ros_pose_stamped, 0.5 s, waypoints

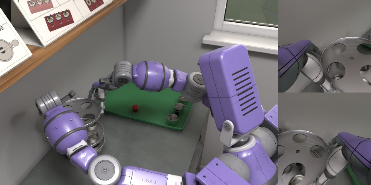R 678 154 205, 5 33 -94, 98 -19 -1, 72, tips 15 -12 123, 15 107 123, 7 43 74, -10 40 66. L 692 316 203, 0 -33 -94, -100 -2 1, 72, tips 15 12 123, 15 -106 124, 6 -44 74, -10 -40 66. Base. Camera -162 727 952, 59 -58 -57, -71 -71 0
right_pose: {position: {x: 0.6779, y: 0.1541, z: 0.2046}, orientation: {x: -0.760, y: -0.627, z: -0.129, w: 0.114}}
right_gripper: {position: 0.0721}
right_thumb: {thumb_x: 0.0147, thumb_y: -0.0120, thumb_z: 0.1229}
right_index: {index_x: 0.0152, index_y: 0.1066, index_z: 0.1231}
right_middle: {middle_x: 0.0066, middle_y: 0.0434, middle_z: 0.0741}
right_ring: {ring_x: -0.0098, ring_y: 0.0402, ring_z: 0.0657}
left_pose: {position: {x: 0.6918, y: 0.3160, z: 0.2034}, orientation: {x: 0.704, y: -0.691, z: 0.116, w: 0.121}}
left_gripper: {position: 0.0721}
left_thumb: {thumb_x: 0.0152, thumb_y: 0.0123, thumb_z: 0.1230}
left_index: {index_x: 0.0153, index_y: -0.1059, index_z: 0.1236}
left_middle: {middle_x: 0.0060, middle_y: -0.0436, middle_z: 0.0742}
left_ring: {ring_x: -0.0101, ring_y: -0.0403, ring_z: 0.0663}
base: {forward: 0.0000, left: 0.0000, turn_left: 0.000}

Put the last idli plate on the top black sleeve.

right_pose: {position: {x: 0.6732, y: 0.1588, z: 0.1932}, orientation: {x: -0.756, y: -0.629, z: -0.134, w: 0.121}}
right_gripper: {position: 0.0575}
right_thumb: {thumb_x: 0.0238, thumb_y: 0.0037, thumb_z: 0.1269}
right_index: {index_x: 0.0196, index_y: 0.0914, index_z: 0.1273}
right_middle: {middle_x: 0.0058, middle_y: 0.0441, middle_z: 0.0734}
right_ring: {ring_x: -0.0098, ring_y: 0.0402, ring_z: 0.0652}
left_pose: {position: {x: 0.6870, y: 0.3065, z: 0.1947}, orientation: {x: 0.698, y: -0.697, z: 0.113, w: 0.121}}
left_gripper: {position: 0.0575}
left_thumb: {thumb_x: 0.0223, thumb_y: -0.0036, thumb_z: 0.1266}
left_index: {index_x: 0.0203, index_y: -0.0853, index_z: 0.1285}
left_middle: {middle_x: 0.0060, middle_y: -0.0436, middle_z: 0.0743}
left_ring: {ring_x: -0.0102, ring_y: -0.0402, ring_z: 0.0664}
base: {forward: 0.0001, left: -0.0001, turn_left: 0.000}
